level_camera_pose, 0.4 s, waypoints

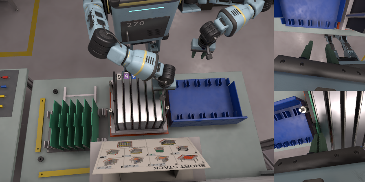R 141 1078 423, 0 100 0, -100 0 -6, 3. L 336 1019 607, 0 100 0, -99 1 11, 39. Base. Camera 2119, 1 93 37, 100 -1 0
R535770356500600500400500494003 L584755402500600500401501511039 B500500500

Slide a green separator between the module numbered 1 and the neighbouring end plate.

R535769356500600500400500494017
